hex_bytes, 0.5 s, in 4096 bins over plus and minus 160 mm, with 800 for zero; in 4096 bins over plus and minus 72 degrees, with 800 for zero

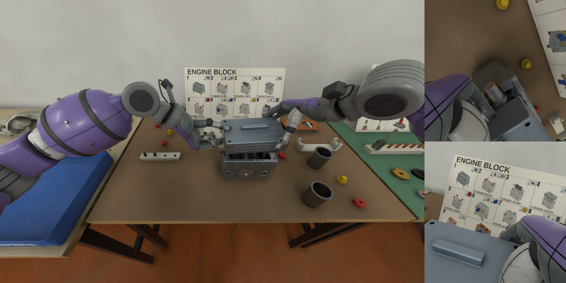R 169 269 309, -43 90 -3, -7 0 100, 96, tips 16 -9 123, 21 106 123, 4 106 123, -12 106 122. L 37 269 300, 99 10 7, 10 -99 1, 13, tips 15 -28 124, 15 -67 125, 6 -44 63, -10 -42 56. Base. Head 0 45. Camera 1264, 0 71 71, 100 0 0

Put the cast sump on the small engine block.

7FF7FF7F37FE81B8051B37F375D8077F785C7FB80182D8027FD81F7F8805820804813800802FFF8037FD80080A8297EB8007F47F5800800800800800800800800
